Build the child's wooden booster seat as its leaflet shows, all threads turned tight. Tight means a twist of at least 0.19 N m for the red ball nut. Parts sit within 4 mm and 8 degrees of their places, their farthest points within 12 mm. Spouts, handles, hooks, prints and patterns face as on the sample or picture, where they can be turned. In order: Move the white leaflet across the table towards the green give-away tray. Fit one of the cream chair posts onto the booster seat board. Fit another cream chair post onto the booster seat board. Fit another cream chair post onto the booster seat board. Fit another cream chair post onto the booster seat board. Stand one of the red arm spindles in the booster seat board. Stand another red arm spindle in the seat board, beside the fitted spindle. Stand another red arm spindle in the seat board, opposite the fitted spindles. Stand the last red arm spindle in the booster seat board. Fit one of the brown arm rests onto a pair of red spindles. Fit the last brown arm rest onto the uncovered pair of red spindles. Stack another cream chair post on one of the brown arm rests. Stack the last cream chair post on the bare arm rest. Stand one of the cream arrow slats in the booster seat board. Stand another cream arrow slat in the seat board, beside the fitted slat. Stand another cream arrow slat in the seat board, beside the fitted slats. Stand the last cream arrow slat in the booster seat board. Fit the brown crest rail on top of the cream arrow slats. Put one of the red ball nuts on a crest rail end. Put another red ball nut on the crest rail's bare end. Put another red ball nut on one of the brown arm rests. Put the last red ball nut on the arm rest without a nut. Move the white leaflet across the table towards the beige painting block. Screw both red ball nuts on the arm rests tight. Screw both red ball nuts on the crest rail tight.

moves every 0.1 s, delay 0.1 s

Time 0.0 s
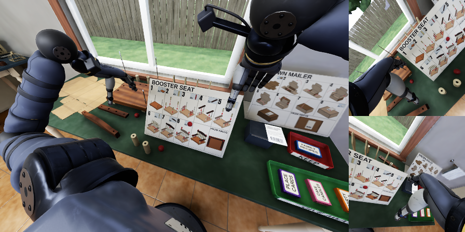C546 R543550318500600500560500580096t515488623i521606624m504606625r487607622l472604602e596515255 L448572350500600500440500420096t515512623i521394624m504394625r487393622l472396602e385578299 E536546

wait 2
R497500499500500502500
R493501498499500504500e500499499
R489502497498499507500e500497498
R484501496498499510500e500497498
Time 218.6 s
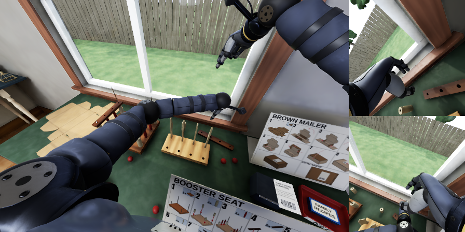C546 R545548373465592515531497595025t515519624i515574625m506543574r490540566l478539560e596533278 L564629375486598511458504409048t515484624i524422625m506422625r490460566l479461560e483579330 E524546

L523535473502506505500
L509539468502505505500
L499540469502504505500
L496538473502504504500
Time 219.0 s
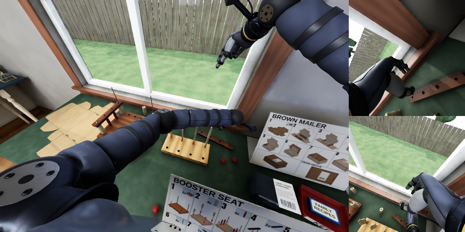C546 R545548373465592515531497595025t515519624i515574625m506543574r490540566l478539560e596533278 L572645363479597515451503413048t515484624i524422625m506422625r490460566l479461560e490587323 E524546

L495531484
L496521494500501501500
L497511500e500501499
hold
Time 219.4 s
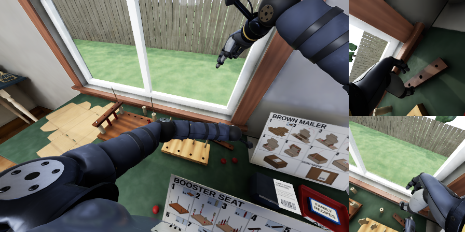C546 R545548373465592515531497595025t515519624i515574625m506543574r490540566l478539560e596533278 L570656358476596518448503415048t515484624i524422625m506422625r490460566l479461560e489592320 E524546

hold
hold
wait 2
L499499500
hold
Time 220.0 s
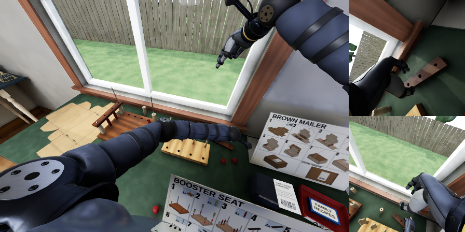C546 R545548373465592515531497595025t515519624i515574625m506543574r490540566l478539560e596533278 L570657358476596517448503415048t515484624i524422625m506422625r490460566l479461560e489591320 E524546

hold
hold
L498506501
L497512502
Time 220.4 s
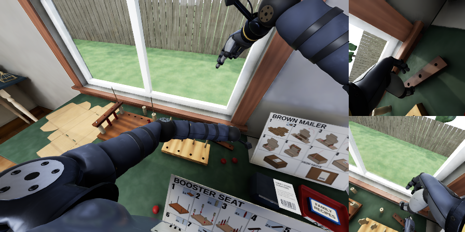C546 R545548373465592515531497595025t515519624i515574625m506543574r490540566l478539560e596533278 L569657358476596517448503415048t515484624i524422625m506422625r490460566l479461560e489591321 E524546

L496516502
L497517502
L497516502
L498511501
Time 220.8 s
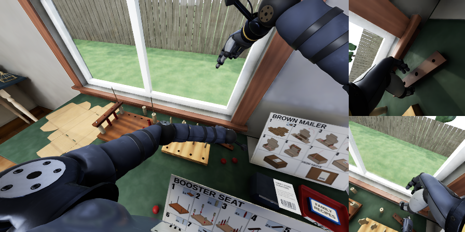C546 R545548373465592515531497595025t515519624i515574625m506543574r490540566l478539560e596533278 L568665359476596517448502415048t515484624i524422625m506422625r490460566l479461560e489595318 E524546

L499506500
hold
hold
Lt500496500i500503500m500503500
Lt500495500i500504500m500509500
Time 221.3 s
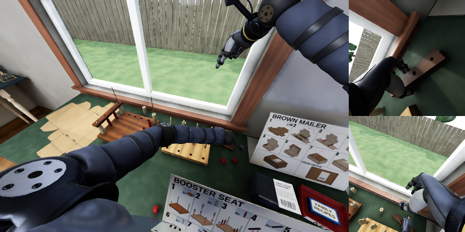C546 R545548373465592515531497595025t515519624i515574625m506543574r490540566l478539560e596533278 L568666359476596518448503415047t515484624i524422625m506422625r490460566l479461560e490595318 E524546

Lt500495500m500504500
Lt500496500i500504500m500504500
Lt500496500i500504500m500503500
hold
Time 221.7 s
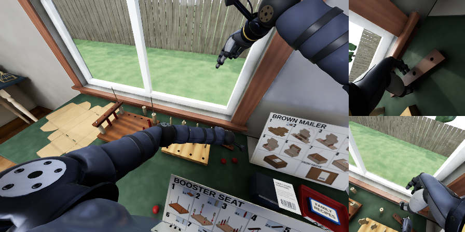C546 R545548373465592515531497595025t515519624i515574625m506543574r490540566l478539560e596533278 L568666359476596518448503415037t515479624i523426625m506428625r490460566l479461560e490595318 E524546

Lt500497500i500504500m500500501
Lt500501500m500499500
Lt501485497i500505499m500507498r500500499l500500499
Lt503470490i499512497m499516494r500500497l500500497
Lt504461484i498518495m499520492
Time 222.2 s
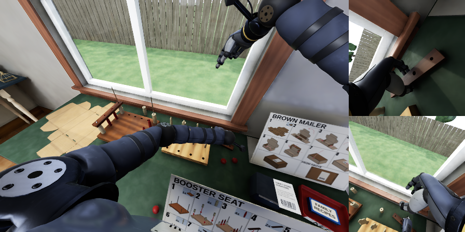C546 R545548373465592515531497595025t515519624i515574625m506543574r490540566l478539560e596533278 L568666359476596518448503415031t516475624i523429625m506429625r490460565l479461559e490595318 E524546

Lt503466486i498517495m499518493r500500497
Lt502470489i498516496m500518494r500500497l501499497
Lt501479494i499511498m500514496
Lt500485496i500508498m500510497r500500497
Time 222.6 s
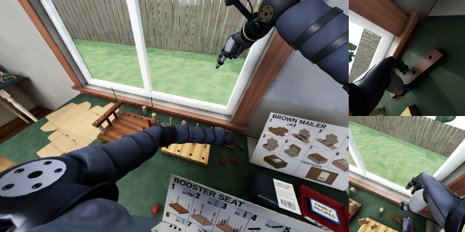C546 R545548373465592515531497595025t515519624i515574625m506543574r490540566l478539560e596533278 L568666359476596518448503415030t516474624i523429625m506429625r490460561l479460556e490595318 E524546

L499499500t500489497i500506499m499508498r500500497l500500498
L500490500t499491498i500505499m499507498l500500498
L500478501500501500500t499494499i500503500m500505499r500499498l500500498
L500463500500504500500t499492498m500506498l500499498e488484516
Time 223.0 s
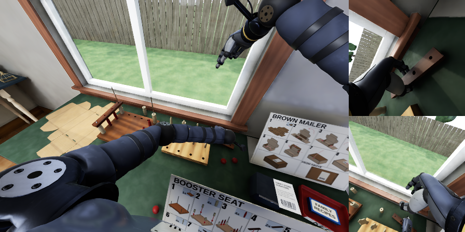C546 R545548373465592515531497595025t515519624i515574625m506543574r490540566l478539560e596533278 L567663359476596517448503415031t515476624i524430625m506430625r490460558l479460553e489595318 E524546

L499452500500507500500t500488497i499505499m500507498e484478521
L500446500500510500500t501486497r499499499e483476521
L499445500500512500500t501485496i499506498m500508497l500499499e482475520
L497445501499513500500t501482496i499507498m500510497r499499499e481475518
